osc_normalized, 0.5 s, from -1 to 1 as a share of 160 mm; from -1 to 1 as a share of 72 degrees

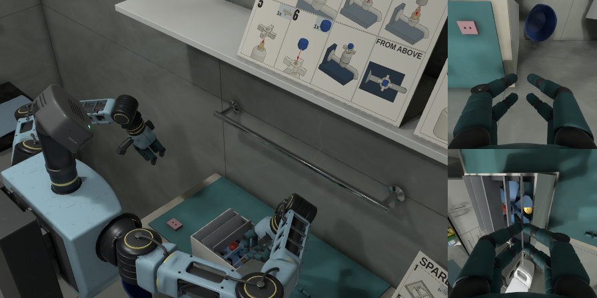R 399 -248 150, -17 52 -83, 4 -84 -54, 0, tips 18 -6 130, 19 7 129, -19 7 130, -19 -6 131. L 447 236 180, 34 0 -94, 1 100 0, 14, tips 19 15 131, 19 -15 131, -19 -15 131, -19 15 131. Camera -334 -983 1264, 53 60 -60, 72 -69 -5

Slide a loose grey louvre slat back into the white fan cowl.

[-0.002, 0.013, 0.024, -0.026, -0.023, -0.040, 1.00, 0.000, 0.000, 0.000, 0.000, 0.000, 0.000, 0.000, 0.000, 0.000, 0.000, 0.000, 0.000, 0.000, 0.000, 0.000, 0.000, 0.000, 0.000, 0.75, 0.000, 0.000, 0.000, 0.000, 0.000, 0.000, 0.000, 0.000, 0.000, 0.000, 0.000, 0.000]
